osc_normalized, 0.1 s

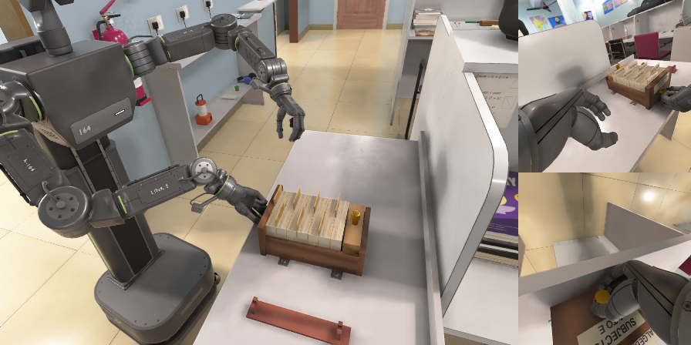R 638 15 26, 92 -22 -33, -5 75 -66, 18, tips 14 22 104, 20 51 104, 5 54 105, -8 34 54, -18 33 49. L 585 248 140, 2 -43 -90, -99 15 -9, 28, tips 12 -19 104, 20 -59 105, 5 -59 106, -8 -34 55, -17 -32 50. Base. Camera 962 -442 598, -46 66 -59, 85 52 -8

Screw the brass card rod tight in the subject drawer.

[0.000, 0.000, 0.000, 0.158, 0.032, 0.004, 0.97, 0.004, 0.018, -0.011, 0.000, -0.010, -0.005, -0.001, -0.015, -0.008, 0.005, 0.000, -0.009, 0.006, 0.000, -0.006, 0.002, 0.000, -0.001, 0.000, 0.000, 0.000, 0.32, 0.000, 0.000, 0.000, 0.000, 0.000, 0.000, 0.000, 0.000, 0.000, 0.000, 0.000, 0.000, 0.000, 0.000, 0.000, 0.000, 0.000, 0.000]
